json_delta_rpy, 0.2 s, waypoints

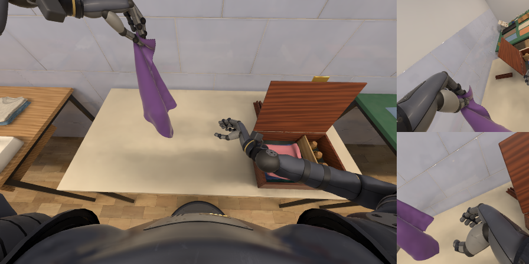R 449 -90 221, 35 84 -42, 92 -39 0, 45, tips 15 17 124, 21 77 125, 4 77 125, -13 78 122, -28 79 110. L 555 159 518, 29 -30 -91, -53 74 -41, 0, tips 15 -40 125, 20 -50 125, 5 -50 125, -13 -47 122, -27 -49 110. Base. Head 0 57. Camera 120 0 709, 54 0 -84, 0 -100 0

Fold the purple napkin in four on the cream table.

{"right": {"position": {"x": 0.2, "y": 0.1, "z": 0.0}, "thumb": {"thumb_x": 0.1, "thumb_y": -0.2, "thumb_z": 0.0}, "index": {"index_x": -0.1, "index_y": -0.7, "index_z": 0.0}, "ring": {"ring_x": 0.7, "ring_y": -0.1, "ring_z": 0.0}, "little": {"little_x": 0.1, "little_y": -0.6, "little_z": 0.0}}, "left": {"position": {"x": -1.6, "y": -1.5, "z": -0.1}, "rotation": {"roll": 0.3, "pitch": -0.8, "yaw": -6.3}, "thumb": {"thumb_x": 3.4, "thumb_y": -31.1, "thumb_z": -15.1}, "index": {"index_x": -1.2, "index_y": 17.5, "index_z": -7.8}, "middle": {"middle_x": 0.3, "middle_y": 7.2, "middle_z": -3.8}, "ring": {"ring_x": 0.0, "ring_y": -0.7, "ring_z": -0.2}, "little": {"little_x": 0.1, "little_y": -0.8, "little_z": -0.1}}}
